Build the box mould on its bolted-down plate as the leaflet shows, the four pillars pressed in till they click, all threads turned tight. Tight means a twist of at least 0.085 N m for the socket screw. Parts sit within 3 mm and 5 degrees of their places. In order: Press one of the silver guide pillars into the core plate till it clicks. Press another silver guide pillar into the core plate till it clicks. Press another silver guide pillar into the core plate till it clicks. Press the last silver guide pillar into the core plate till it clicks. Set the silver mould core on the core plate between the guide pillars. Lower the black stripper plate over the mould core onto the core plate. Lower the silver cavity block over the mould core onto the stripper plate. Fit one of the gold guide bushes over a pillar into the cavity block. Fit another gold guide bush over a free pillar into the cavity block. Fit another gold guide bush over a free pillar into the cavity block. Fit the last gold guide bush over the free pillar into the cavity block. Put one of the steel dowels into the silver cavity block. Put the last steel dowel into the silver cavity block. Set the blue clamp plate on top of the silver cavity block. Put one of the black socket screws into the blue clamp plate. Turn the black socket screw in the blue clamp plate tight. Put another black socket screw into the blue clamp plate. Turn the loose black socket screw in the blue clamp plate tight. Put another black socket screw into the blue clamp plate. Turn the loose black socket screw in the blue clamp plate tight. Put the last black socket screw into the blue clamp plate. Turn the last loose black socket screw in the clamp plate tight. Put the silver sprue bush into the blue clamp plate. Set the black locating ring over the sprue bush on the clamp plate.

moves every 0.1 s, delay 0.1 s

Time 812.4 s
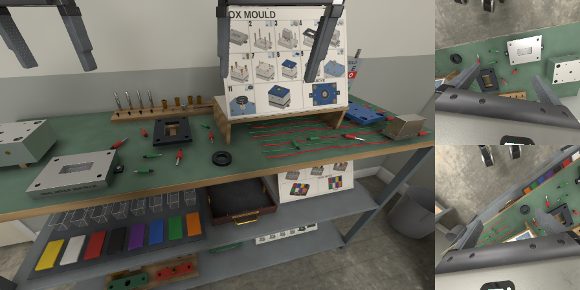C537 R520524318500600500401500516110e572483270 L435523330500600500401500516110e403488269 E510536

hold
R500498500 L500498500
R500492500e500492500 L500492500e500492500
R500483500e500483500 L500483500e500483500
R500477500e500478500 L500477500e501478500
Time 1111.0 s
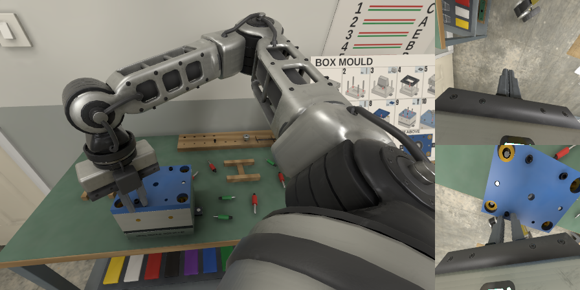C537 R463584305500600500574500567015e521517346 L407564218500600500519500402000e406529149 E446536

R485500518500478500500
R481500510501479500500
R488500496501479500500
R506500487500479500500e498498499
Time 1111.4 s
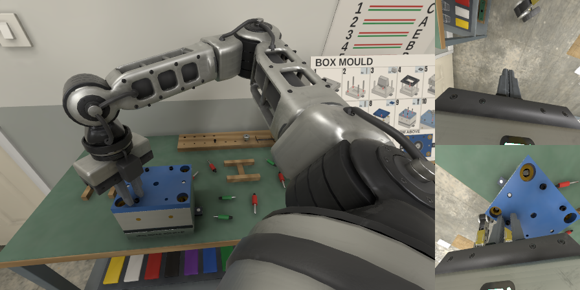C537 R458584309500600500549500587015e520519346 L407563218500600500519500402000e406529148 E446536

R520500488500479500500e512498502
R520500498499479499500
R510500509499478499500
R490500511499478500500
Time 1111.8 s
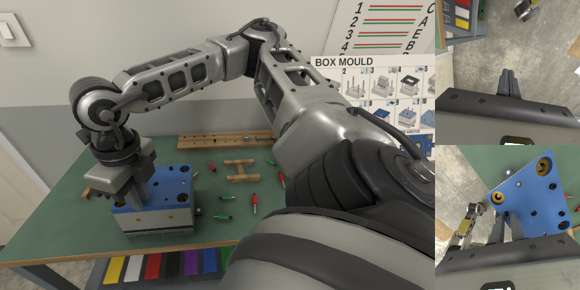C537 R464584306500600501523499597015e522519347 L407563218500600500519500402000e406529149 E446536

R477500505500479500500
R478500496501479501500
R493500489501479501500
R512500493500479500500
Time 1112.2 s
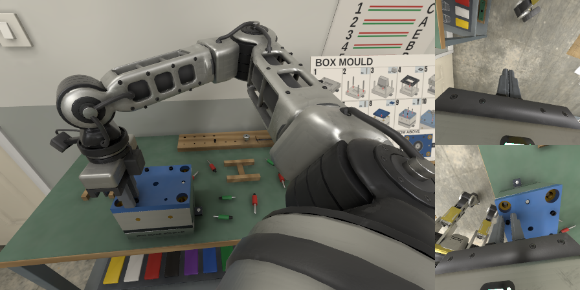C537 R458584307500600500486500599015e519520346 L407564218500600500519500402000e407529149 E446536

R523500501500480500500
R516500503499487499500
R501500503
R494500501e494496498
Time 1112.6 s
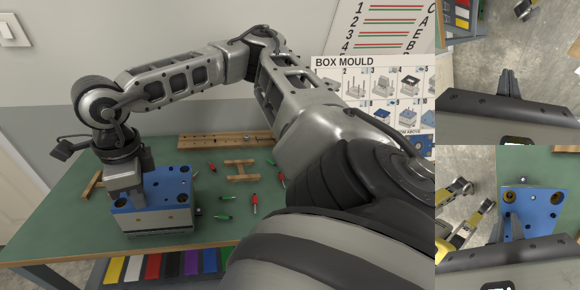C537 R463584307500600500463500593015e523521348 L407563218500600500519500402000e406529148 E446536

R494500499
R497500499
hold
hold
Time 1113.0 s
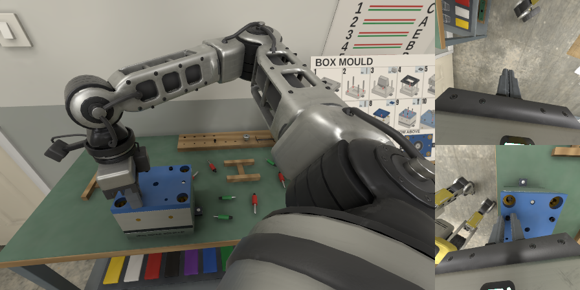C537 R461584307500600500464500593015e521520347 L407563218500600500519500402000e406529149 E446536

R500500500500500500485
hold
R500500500
hold
R500500500500503500500
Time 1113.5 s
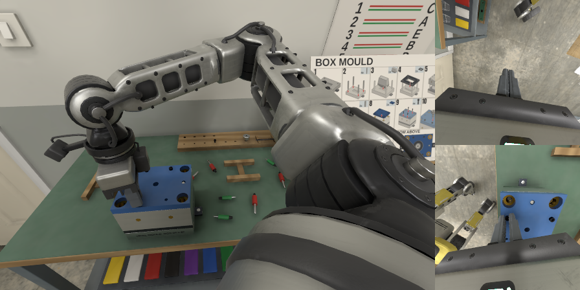C537 R461584307500600500464500593009e521520347 L407563218500600500519500402000e406529149 E446536

R500500500500520500500
R500500500500537500500
R500499500501546500500
R500499501501547500500
